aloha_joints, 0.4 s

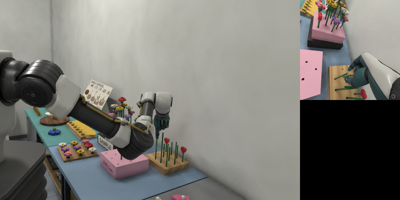R joints 24 48 83 48 -71 -3, 522 -530 154, 0 0 -100, 100 -4 0, 8, tips 15 31 124, 15 63 126, 7 44 74, -10 41 66, -22 40 59. Torso joints 362. Base. Camera -632 -452 587, 98 -3 -22, -2 -100 5
[0.421, 0.839, 1.457, 0.839, -1.240, -0.050, 0.08, 0.015, 0.031, 0.124, 0.015, 0.063, 0.126, 0.007, 0.044, 0.074, -0.010, 0.041, 0.066, -0.022, 0.040, 0.059, 0.362, 0.000, 0.000, 0.000]

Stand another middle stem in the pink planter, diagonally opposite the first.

[0.405, 0.820, 1.437, 0.825, -1.209, -0.064, 0.00, 0.015, 0.037, 0.123, 0.016, 0.055, 0.125, 0.006, 0.044, 0.074, -0.010, 0.041, 0.066, -0.021, 0.040, 0.059, 0.362, 0.000, 0.000, 0.000]
